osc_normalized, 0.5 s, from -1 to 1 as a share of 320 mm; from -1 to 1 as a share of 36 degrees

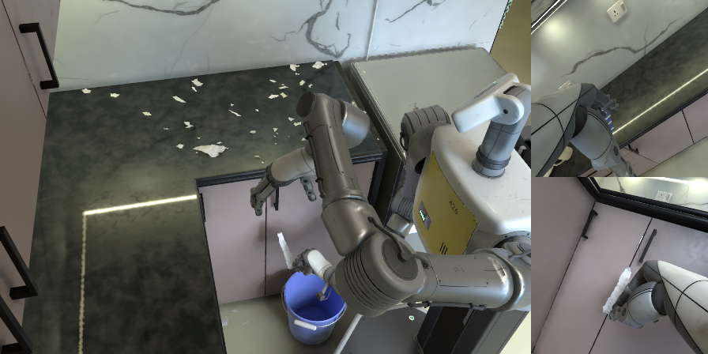R 351 -335 530, 40 -45 -80, 23 -79 57, 0, tips 18 45 135, 18 57 136, 7 48 67, -11 47 60. L 483 -63 1214, 0 0 -100, -100 0 0, 104, tips 9 10 133, 25 -112 135, 6 -113 135, -11 -113 131. Camera 691 680 2070, -15 -68 -72, -98 21 1

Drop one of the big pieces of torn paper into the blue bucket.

[-0.225, -0.018, -0.389, 0.277, 0.262, -0.060, 1.00, 0.000, 0.000, 0.000, 0.000, 0.000, 0.000, 0.000, 0.000, 0.000, 0.000, 0.000, 0.000, 0.001, 0.000, 0.000, 0.000, 0.000, 0.000, -1.00, 0.000, 0.000, 0.000, 0.000, 0.000, 0.000, 0.000, 0.000, 0.000, 0.000, 0.000, 0.000]
